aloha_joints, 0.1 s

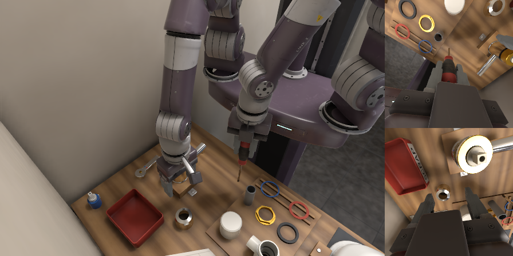R joints -14 23 32 100 0 23 115, 411 -100 127, 2 1 -100, -98 19 -1, 68. L joints -41 -2 35 119 0 29 59, 266 12 206, 0 0 -100, 30 -96 0, 29. Torso joints 751. Base. Camera 681 169 725, -55 -44 -71, -60 80 -3
[-0.716, -0.042, 0.604, 2.071, -0.007, 0.504, 1.023, 0.31, -0.249, 0.409, 0.554, 1.750, 0.001, 0.410, 2.013, 0.73, 0.751, 0.000, 0.000, 0.000]

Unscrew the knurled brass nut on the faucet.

[-0.717, -0.043, 0.604, 2.071, -0.008, 0.505, 1.025, 0.00, -0.205, 0.303, 0.562, 1.850, 0.001, 0.417, 2.301, 0.73, 0.751, 0.000, 0.000, 0.000]
